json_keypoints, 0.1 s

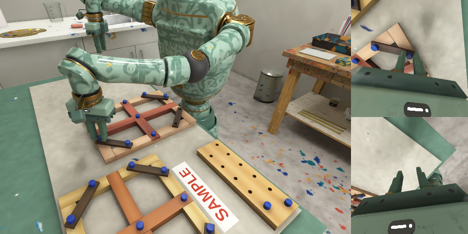R 387 -278 140, 0 -1 -100, -84 -55 0, 36. L 668 154 54, 0 -1 -100, 56 -83 1, 20. Base. Camera 840 612 454, -59 -54 -60, -68 73 1
{"right": {"points": [386.1, -277.6, 259.8, 410.1, -263.1, 139.8, 363.2, -293.7, 139.8]}, "left": {"points": [667.4, 154.9, 174.1, 679.2, 136.9, 54.3, 656.5, 170.4, 53.9]}, "base": [0.0, 0.0, 0.000]}

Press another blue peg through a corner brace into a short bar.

{"right": {"points": [386.0, -277.9, 259.9, 410.0, -263.2, 139.9, 363.0, -293.7, 139.8]}, "left": {"points": [666.7, 155.7, 177.5, 681.1, 134.6, 57.7, 653.8, 174.7, 57.2]}, "base": [0.0, 0.1, 0.000]}
